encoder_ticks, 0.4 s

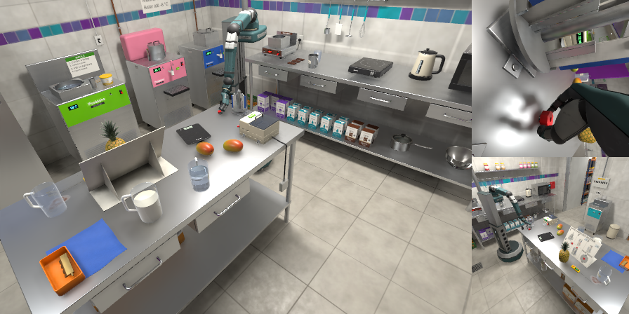R joints 87 91 70 -31 -50, 81 -643 917, -44 -39 -81, 66 -76 0, 14, tips 15 27 124, 15 68 125, 7 44 68. Torso joints 980. Base. Camera 1023 -2218 1823, -38 71 -59, 90 43 -5
3035,3087,2846,1692,1480,14,15,27,124,15,68,125,7,44,68,980,0,0,2048

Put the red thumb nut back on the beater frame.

3034,3011,2929,1685,1481,0,16,38,122,17,56,122,7,44,64,980,0,0,2048
